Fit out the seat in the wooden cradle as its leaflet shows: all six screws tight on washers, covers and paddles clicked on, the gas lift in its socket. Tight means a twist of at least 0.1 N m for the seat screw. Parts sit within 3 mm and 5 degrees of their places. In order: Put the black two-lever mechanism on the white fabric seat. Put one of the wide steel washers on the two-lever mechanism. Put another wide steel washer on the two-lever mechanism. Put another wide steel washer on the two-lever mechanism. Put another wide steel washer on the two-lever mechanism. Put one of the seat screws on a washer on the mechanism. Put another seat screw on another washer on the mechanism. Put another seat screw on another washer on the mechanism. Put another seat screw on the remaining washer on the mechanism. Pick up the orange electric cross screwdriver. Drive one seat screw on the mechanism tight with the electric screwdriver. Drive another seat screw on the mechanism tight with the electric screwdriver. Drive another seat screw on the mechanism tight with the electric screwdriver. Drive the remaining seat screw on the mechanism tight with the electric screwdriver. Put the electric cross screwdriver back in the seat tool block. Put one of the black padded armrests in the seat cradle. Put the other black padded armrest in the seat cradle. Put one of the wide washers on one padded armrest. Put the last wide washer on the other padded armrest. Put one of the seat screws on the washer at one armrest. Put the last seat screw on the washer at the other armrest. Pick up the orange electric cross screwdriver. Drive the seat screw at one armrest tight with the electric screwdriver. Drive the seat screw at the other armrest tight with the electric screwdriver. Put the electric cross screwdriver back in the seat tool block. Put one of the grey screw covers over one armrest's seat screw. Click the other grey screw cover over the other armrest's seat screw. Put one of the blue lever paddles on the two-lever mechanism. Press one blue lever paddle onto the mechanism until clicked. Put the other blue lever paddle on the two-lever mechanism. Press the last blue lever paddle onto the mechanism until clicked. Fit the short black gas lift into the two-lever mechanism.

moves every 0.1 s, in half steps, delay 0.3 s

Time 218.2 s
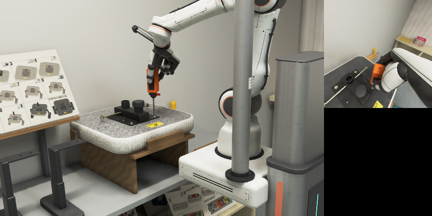C517 R488591653465591521547498588035t517538676i534593678m510596679r486561579l469560572e580510550

hold
Rt514539487m498476489
hold
hold
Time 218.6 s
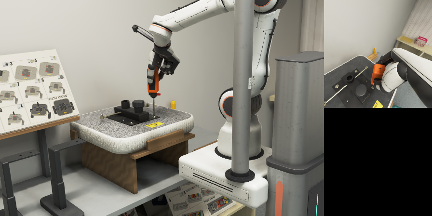C517 R488591653464591520546499589035t515538675i534592678m509597679r486561579l469560572e581510550

R502498501501500498500
R502498501500490500500
R503498502500478500500
R503496502500472500500t510540486i497479493m499479491
